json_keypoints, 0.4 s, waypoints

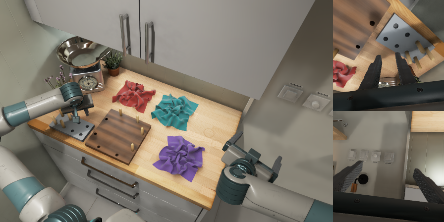R 517 -223 401, 85 -24 -47, 27 96 0, 128. L 515 524 129, 24 23 -94, -71 71 0, 35. Base. Camera 19 -74 1092, 57 20 -79, 41 -91 6
{"right": {"points": [415.5, -194.3, 457.9, 497.7, -293.9, 401.2, 537.2, -151.3, 401.2]}, "left": {"points": [485.6, 495.6, 241.5, 495.3, 543.0, 128.4, 533.8, 504.5, 128.6]}, "base": [0.0, 0.0, 0.000]}

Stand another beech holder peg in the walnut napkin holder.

{"right": {"points": [415.6, -194.3, 458.0, 497.7, -293.9, 401.1, 537.3, -151.3, 401.3]}, "left": {"points": [489.6, 588.1, 220.5, 499.6, 636.7, 107.9, 538.2, 598.3, 107.8]}}
